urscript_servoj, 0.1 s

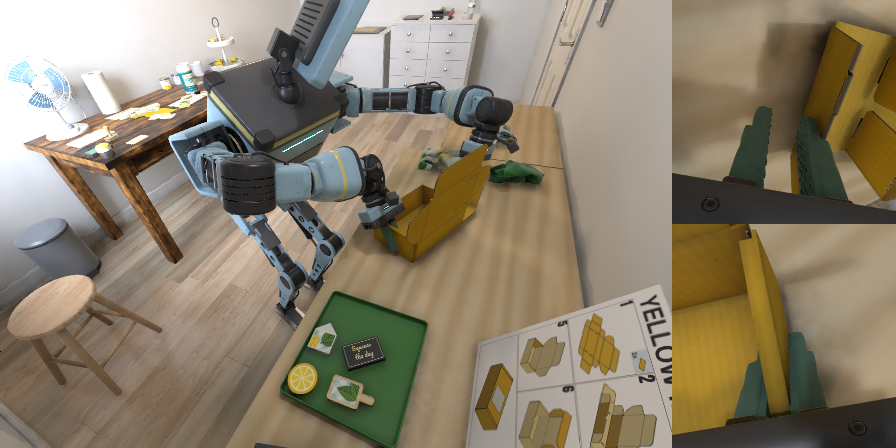R joints 142 18 -112 110 66 -77 107, 555 -58 25, 55 -9 -83, -16 -99 0, 9. L joints 118 47 -73 82 102 -92 27, 591 267 56, -4 -34 -94, -14 -93 34, 20. Torso joints 280. Base. Camera 836 -555 594, -53 54 -66, 75 66 -7
servoj([2.4749, 0.3109, -1.9488, 1.9237, 1.1434, -1.3428, 1.8643]) # right
rq_move(235) # right
servoj([2.0651, 0.8247, -1.2767, 1.4230, 1.7731, -1.6095, 0.4661]) # left
rq_move(209) # left
set_torso([0.280])
set_base([0.000, 0.000, 0.0000])

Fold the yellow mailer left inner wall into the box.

servoj([2.4682, 0.3004, -1.9660, 1.9293, 1.1019, -1.3460, 1.8930]) # right
rq_move(255) # right
servoj([2.0518, 0.8255, -1.2788, 1.4215, 1.7660, -1.5976, 0.4587]) # left
rq_move(144) # left
